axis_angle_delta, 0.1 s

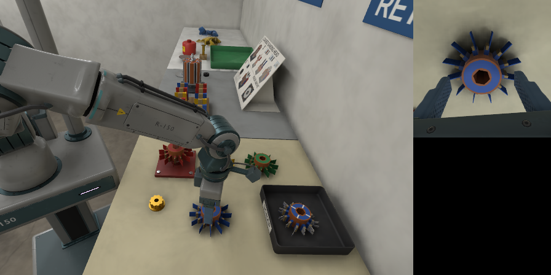R 434 394 61, -1 0 -100, 73 -69 -1, 80. Base. Camera 717 172 551, -66 45 -60, 54 84 4

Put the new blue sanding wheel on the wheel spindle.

position: 0.0 0.0 -1.6; rotation: 0.49 -0.77 -0.40 0.1
base: 0.0 0.0 0.0
